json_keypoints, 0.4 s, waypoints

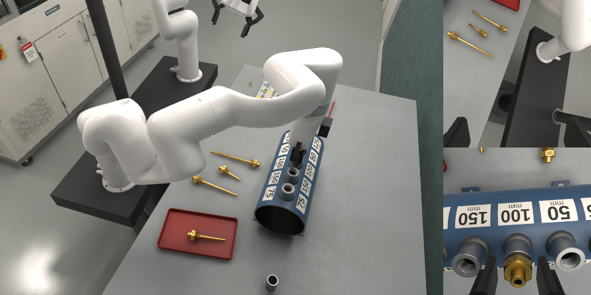R 627 -266 211, 0 0 -100, 14 99 0, 40. L 346 24 372, -22 -56 -80, -88 -24 41, 89. Camera 594 -856 818, -20 65 -73, 95 30 0
{"right": {"points": [626.4, -266.8, 331.2, 622.4, -296.2, 211.0, 630.7, -236.4, 211.3]}, "left": {"points": [371.6, 90.8, 467.8, 297.7, 10.4, 393.8, 393.8, 36.8, 349.6]}}

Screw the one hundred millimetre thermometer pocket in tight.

{"right": {"points": [626.3, -266.2, 331.2, 625.3, -277.4, 211.2, 628.2, -255.9, 211.1]}}
